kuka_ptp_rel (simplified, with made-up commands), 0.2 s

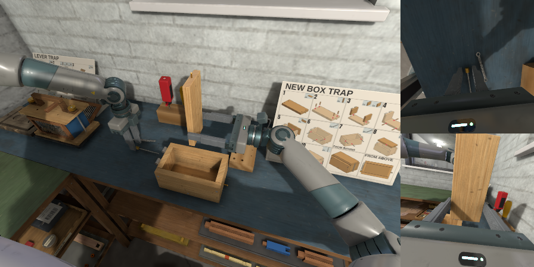R joints 45 38 -51 102 134 -43 -71, 580 4 200, 0 100 0, 100 0 -1, 94. L joints 105 45 -126 107 -87 63 -33, 578 284 30, 0 0 -100, 100 -1 0, 30. Torso joints 711. Base. Camera 131 -166 636, 67 24 -70, 30 -95 -4

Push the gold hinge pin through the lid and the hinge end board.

R: GRIP(84.4)
L: PTP_REL {A1 -0.91, A2 -0.21, A3 -0.05, A4 -0.40, A5 -0.66, A6 -0.56, A7 0.15}
